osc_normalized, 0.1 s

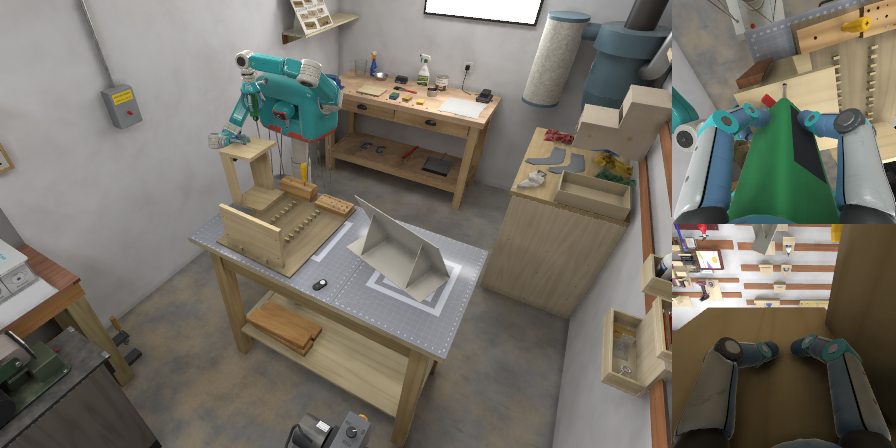R 444 62 1254, -13 98 14, -70 -19 69, 21, tips 0 -16 120, 17 0 122, 0 19 123, -19 0 122. L 380 75 1418, 2 7 -100, -57 82 4, 35, tips 0 25 121, 25 0 122, 0 -23 121, -23 0 121. Base. Camera 1525 1389 2123, -62 -46 -63, -59 81 0

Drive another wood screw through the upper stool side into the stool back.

[0.000, 0.000, 0.000, 0.000, 0.000, 0.000, 0.90, 0.000, 0.000, 0.000, 0.000, 0.000, 0.000, 0.000, 0.000, 0.000, 0.000, 0.000, 0.000, 0.000, 0.000, -0.009, 0.000, 0.000, 0.000, 0.68, 0.000, 0.000, 0.000, 0.000, 0.000, 0.000, 0.000, 0.000, 0.000, 0.000, 0.000, 0.000, 0.000, 0.000, 0.000]
